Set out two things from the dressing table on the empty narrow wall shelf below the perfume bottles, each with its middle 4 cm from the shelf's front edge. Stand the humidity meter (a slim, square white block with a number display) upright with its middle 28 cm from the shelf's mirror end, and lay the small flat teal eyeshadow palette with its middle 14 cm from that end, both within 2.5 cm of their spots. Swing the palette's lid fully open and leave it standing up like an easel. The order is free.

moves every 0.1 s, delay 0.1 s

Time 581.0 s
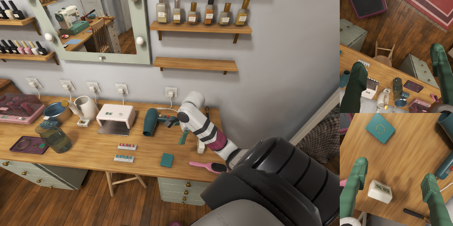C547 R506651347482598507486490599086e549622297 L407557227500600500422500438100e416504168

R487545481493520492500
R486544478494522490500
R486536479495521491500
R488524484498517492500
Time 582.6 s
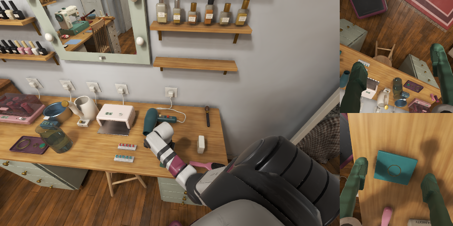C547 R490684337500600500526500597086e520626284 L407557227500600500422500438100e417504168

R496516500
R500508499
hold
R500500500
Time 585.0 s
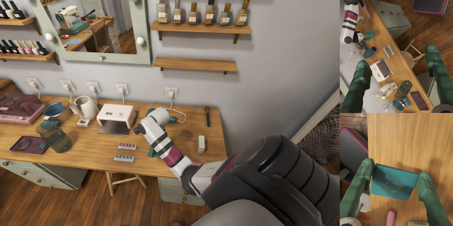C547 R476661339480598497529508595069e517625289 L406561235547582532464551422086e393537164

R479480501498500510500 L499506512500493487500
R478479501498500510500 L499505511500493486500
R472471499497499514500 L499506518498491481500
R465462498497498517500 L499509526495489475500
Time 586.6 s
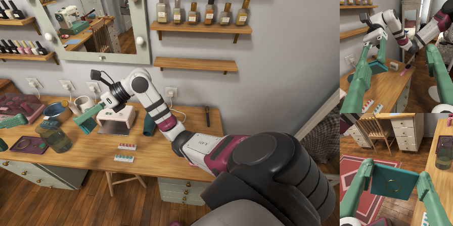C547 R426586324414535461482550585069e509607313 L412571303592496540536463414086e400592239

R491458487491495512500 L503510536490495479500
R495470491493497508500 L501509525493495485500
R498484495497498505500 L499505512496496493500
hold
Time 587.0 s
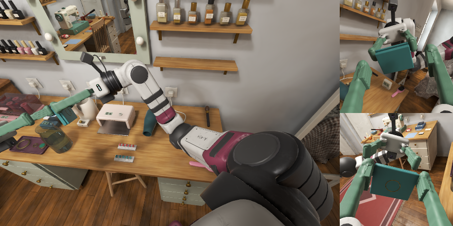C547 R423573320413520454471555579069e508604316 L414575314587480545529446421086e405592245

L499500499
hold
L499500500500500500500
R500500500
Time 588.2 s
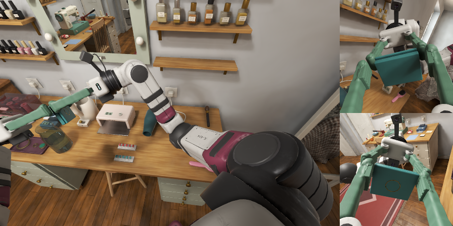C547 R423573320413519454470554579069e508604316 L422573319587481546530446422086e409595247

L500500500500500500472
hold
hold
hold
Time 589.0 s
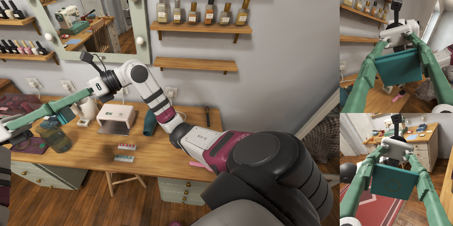C547 R423573320413519454470554579069e508604316 L422573319587481546530446422069e409595248

hold
hold
hold
hold
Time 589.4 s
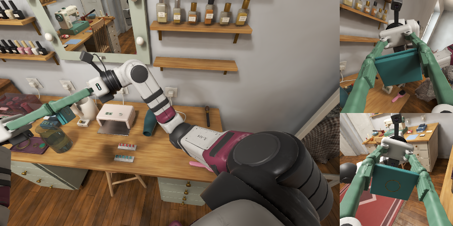C547 R423573320413519454470554579069e508604316 L422573319587481546530446422068e409595248

R501499500 L499500499
R502499501 L498500499
R503499501 L497501498
R504499501
R504499502 L496501497
R505499502 L495501497
L494502497
R505499503
hold
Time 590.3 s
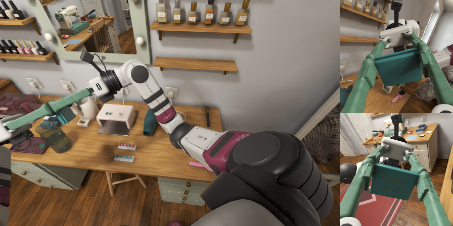C547 R424572320413518454470554579069e508604317 L422573319587481546530446421068e409595248

hold
hold
hold
R504500500498504505500 L497500497502496495500
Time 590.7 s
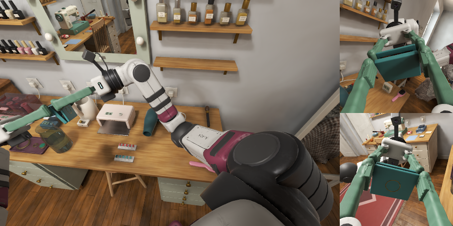C547 R424572321413518454470554579069e509604317 L421574319587481546530446421068e409595247

R507500502495508511500 L495502496504492490500
R509501502494509513500 L495503495505491488500
R509501502495509513500 L496503495505491489500
R509501502495509513500 L496503496505492489500
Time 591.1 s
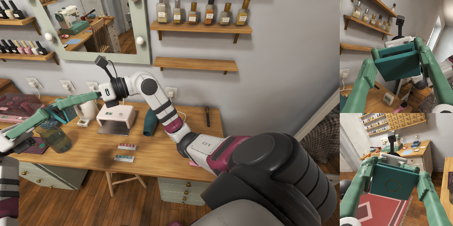C547 R427572322406498465470554578069e515613309 L419575317577465554530446422068e413604242

R509502502494510513500 L495504496505492488500
R508503502494509513500 L496504496505491488500
R508503501494509513500 L496504496505491488500
R509503500494509513500 L497504495505491488500
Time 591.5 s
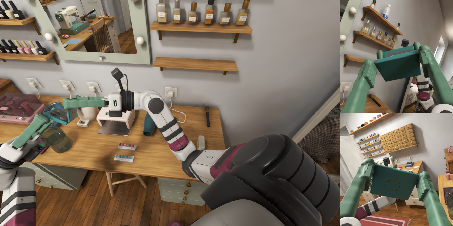C547 R430573323405476481470554579069e518622296 L418577315562449559530445422068e421613237

R509503500495509513500 L498504495506491488500
R508503500495509513500 L498504496506491488500
R508504500494509513500 L498504497505491488500
R507504500494509513500 L498505497505491488500
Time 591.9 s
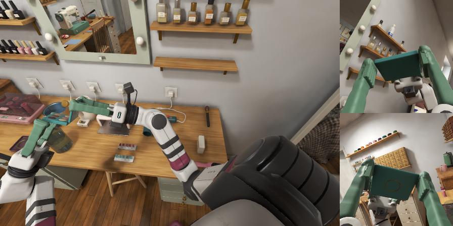C547 R433573323409458495470554579069e518626285 L417579314546436562530446422068e428618234

R506504499495508512500 L498505496505492489517
R505503499496505508500 L499503497503495493500
hold
hold
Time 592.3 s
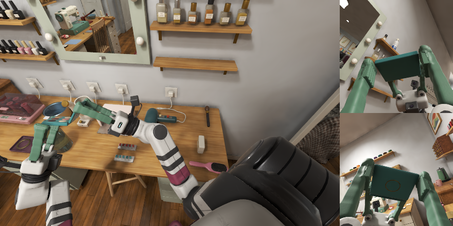C547 R435575323417445507470555578069e518628274 L416581312532428562530445422072e437621233

hold
hold
hold
hold
hold
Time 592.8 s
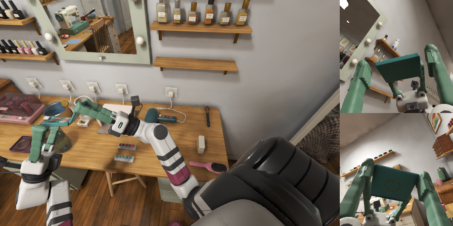C547 R435575323417445507470555578069e518628274 L417581312532428562530445422086e438621232

L495511491
R500500503500501499500 L491521482
R504501516501507495500 L490521481
R509502530502513492500 L493515486
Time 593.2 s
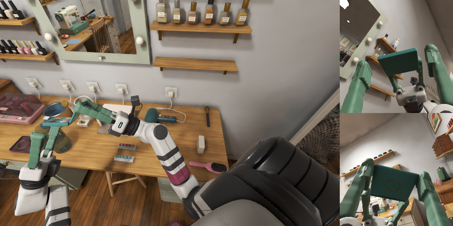C547 R436575324416447508473555579069e519628275 L414586307532428562530445422086e436623228

R514501538502516491500 L497508493
R519499541501517491500
R522497540501518493500
R523496538502518494500
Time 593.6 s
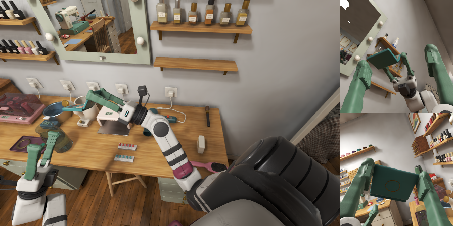C547 R442575341413458526499554584069e522627281 L413590305532428562530445422086e436623227

R525494537502518494500
R526494536502519494500
R527494535502519494500
R528494533501519494500
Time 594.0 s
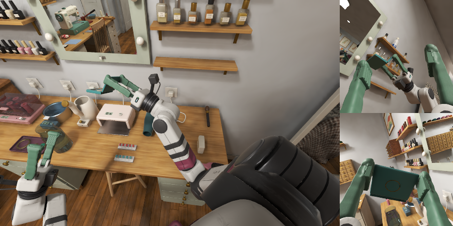C547 R453573357419466547527550582069e525626288 L413590305532428562530446422086e436623227

R528495531501519494500
R527495530502519494500
R526497529502518494500
R526498527502518494500
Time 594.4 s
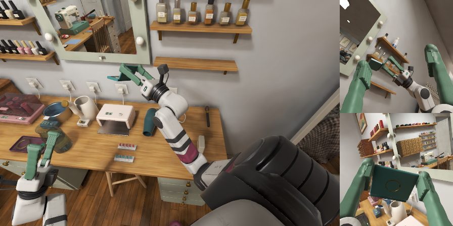C547 R465571371431472567553544573069e529624294 L413590305532428562530446422086e436623227

R525500525502519494500
R525501525502519494500
R524502524502518494500
R524504523502518494500
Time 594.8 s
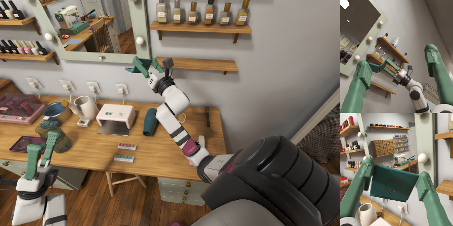C547 R475571381447475581572537559069e531623297 L413590305532428562530446422086e436623227

R524505522502519494500
R523506521502518494500
R523506520503518494500
R524506518504518494500
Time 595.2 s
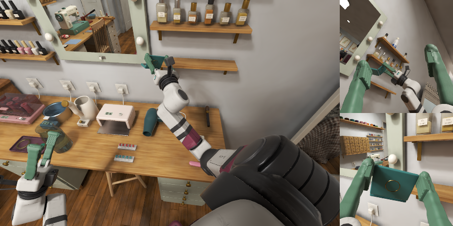C547 R487573392471477593590526535069e535620303 L413590305532428562530446422086e436623227

R524507517505517494500
R524507516505516493500
R524507515506516493500
R524508513508515493500
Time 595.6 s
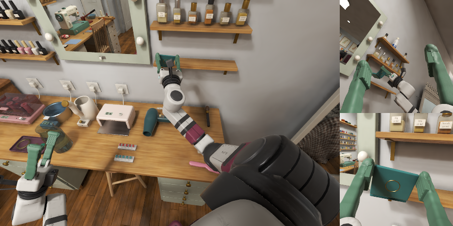C547 R496576398490472596598516514069e537618306 L413590305532428562530446422086e436623227

R523508511509514492500
R521508510509513492500
R516506507507510493500
R511505504505506495500
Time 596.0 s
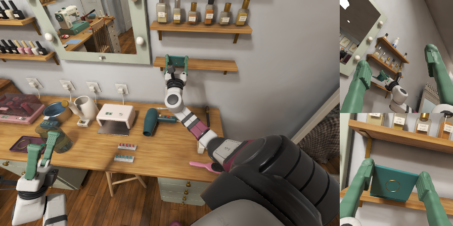C547 R507580404509459591600503492069e541615311 L413590305532428562530445422086e436623227

R505502501503503497500
R501500500
hold
hold
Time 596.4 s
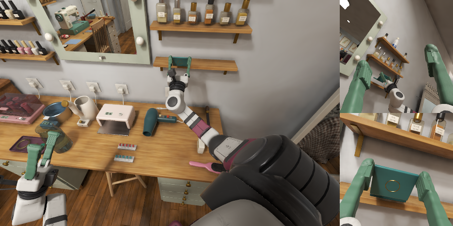C547 R509581405511455589599499488069e541614311 L413590305532428562530446422086e436623227

R501503515501499500500
R501507531502499500500
R501508536502499500500
R501509532
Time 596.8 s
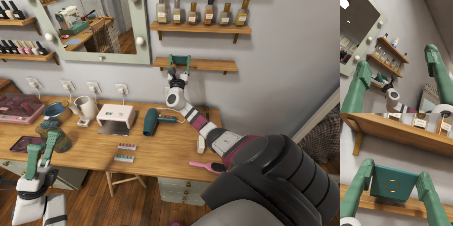C547 R509583414510453588599500489069e539611316 L413589305532428562530446422086e436623227

R501510522500499500500
R500511510500500500520
R500507503500500500500
hold
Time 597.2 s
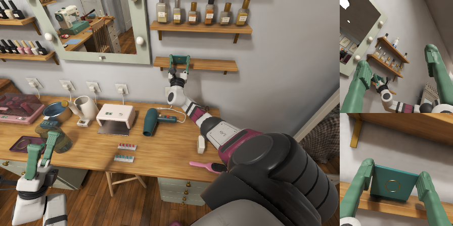C547 R510588422510452587599500489069e534604323 L413590305532428562530445422086e436623227

hold
hold
hold
hold
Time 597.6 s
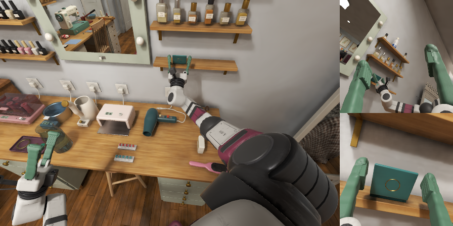C547 R510588422509452587599500489088e534604323 L413590305532428562530446422086e436623227

hold
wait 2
R498500484
R496500467
R498502459499500501500
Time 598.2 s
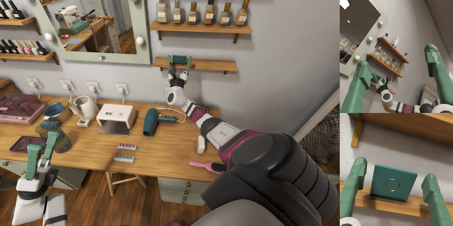C547 R509588417509453588599500489089e537609317 L413590305532428562530445422086e436623227

R501506458498501502482
R509518461492503505500
R517530466487505508500
R521538471484506508500
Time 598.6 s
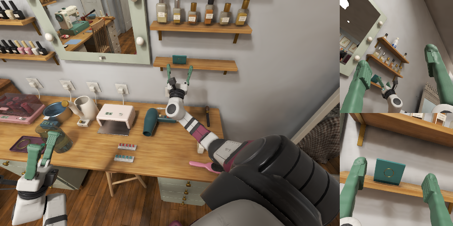C547 R510592402512459590599503488089e541618307 L413589305532428562530446422086e436623227

R524541474481505508500
R524542475480504507500
R523543475480504506500
R521543475480503504500
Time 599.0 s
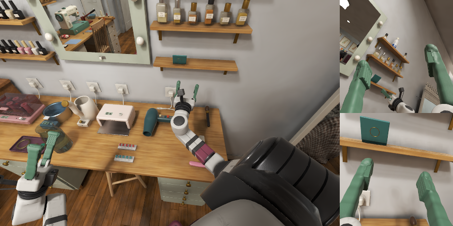C547 R520610390522487597597509479071e545625290 L413590305532428562530446422086e436623227

R520543474480502503500
R519543473480501503500
R517542471480499503500
R516541469480498502500
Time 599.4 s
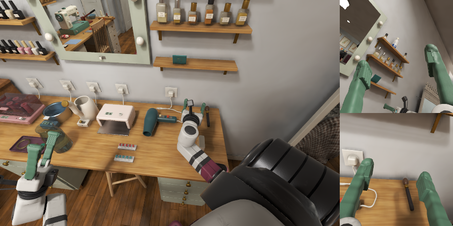C547 R530631376524522595596507474071e550628273 L413590305532428562530446422086e436623227

R515540468480498502500
R513539467481497502500
R512539465481495502500
R511537462480494501500
